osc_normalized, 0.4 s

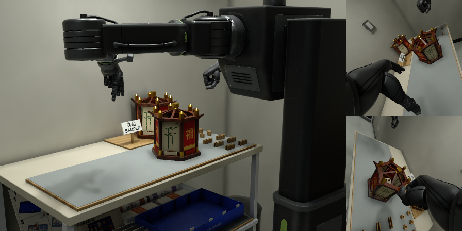R 481 -155 256, 0 0 -100, 63 78 0, 0, tips 29 54 85, 18 36 54, 5 34 54, -8 32 50, -19 32 46. L 451 274 285, 0 0 -100, -76 65 0, 81, tips 13 11 103, 20 -87 105, 5 -90 106, -8 -34 56, -18 -33 50. Base. Camera -704 883 507, 79 -57 -22, -58 -81 0

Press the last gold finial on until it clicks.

[0.136, -0.421, 0.039, 0.005, 0.004, 0.146, 1.00, 0.000, 0.000, 0.000, 0.000, 0.000, 0.000, 0.000, 0.000, 0.000, 0.000, 0.000, 0.000, 0.000, 0.000, 0.000, 0.000, 0.000, 0.000, 0.000, 0.000, 0.000, -1.00, 0.000, 0.000, 0.000, 0.000, 0.000, 0.000, 0.000, 0.000, 0.000, 0.000, 0.000, 0.000, 0.000, 0.000, 0.000, 0.000, 0.000, 0.000]
